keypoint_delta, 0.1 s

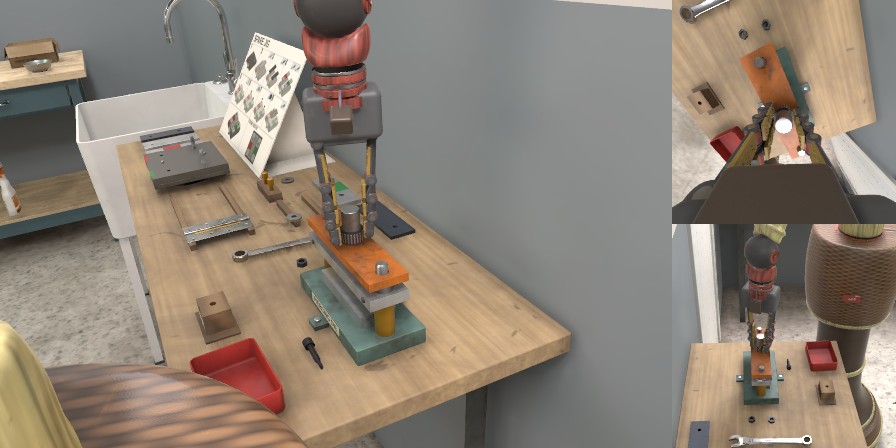R -8 337 658, 0 100 0, 100 0 4, 30. Camera 483, -4 46 89, 100 8 0

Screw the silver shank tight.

R500500499530499514466500491
